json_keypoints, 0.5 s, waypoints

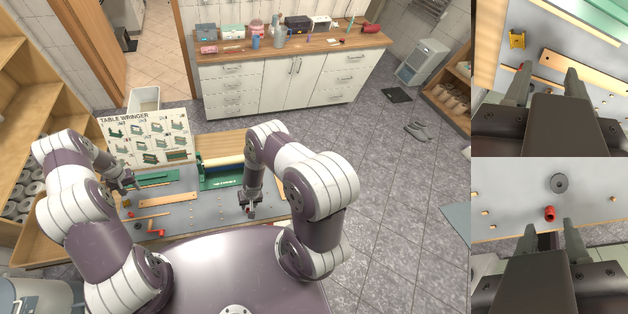R 310 -126 956, -1 0 -100, 0 -100 0, 40. L 462 378 992, -1 0 -100, 23 -97 0, 49. Base. Camera 13 -11 1808, 55 -10 -83, -18 -98 0
{"right": {"points": [310.8, -126.3, 1075.7, 310.0, -96.0, 955.8, 310.1, -156.0, 955.7]}, "left": {"points": [463.1, 378.5, 1112.3, 470.4, 344.7, 992.4, 454.4, 411.7, 992.3]}, "base": [0.0, 0.0, 0.000]}

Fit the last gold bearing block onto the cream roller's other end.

{"right": {"points": [310.7, -126.6, 1076.0, 309.7, -96.2, 956.1, 310.1, -156.2, 955.9]}, "left": {"points": [452.4, 445.6, 1075.8, 462.3, 413.8, 955.5, 441.0, 479.3, 956.1]}}
